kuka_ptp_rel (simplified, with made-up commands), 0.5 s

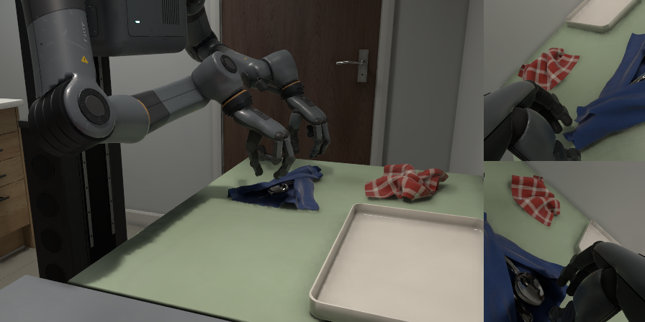R joints 22 30 -80 123 -12 -92 84, 360 24 70, 0 -1 -100, 100 5 0, 26, tips 17 26 123, 26 70 124, 6 68 124, -13 40 66. L joints -24 59 -23 135 17 -53 37, 380 254 63, -7 0 -100, -97 21 7, 31, tips 17 -23 124, 26 -70 125, 6 -71 125, -13 -40 67. Torso joints 725. Base. Camera 641 -837 333, -36 90 -26, 93 37 0

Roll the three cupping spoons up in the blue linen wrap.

R: PTP_REL {A1 8.86, A2 2.97, A3 6.83, A4 -7.03, A5 14.59, A6 16.07, A7 -14.22}
R: GRIP(28.1)
R: SET_thumb({thumb_x 0.0, thumb_y -0.2, thumb_z 0.6})
R: SET_index({index_x 0.0, index_y -1.2, index_z -0.4})
R: SET_middle({middle_x 0.0, middle_y 0.1, middle_z -0.8})
R: SET_ring({ring_x 0.1, ring_y 0.3, ring_z 0.9})
L: PTP_REL {A1 -0.08, A2 0.07, A3 0.09, A4 0.13, A5 0.03, A6 -0.03, A7 0.02}
L: GRIP(30.7)
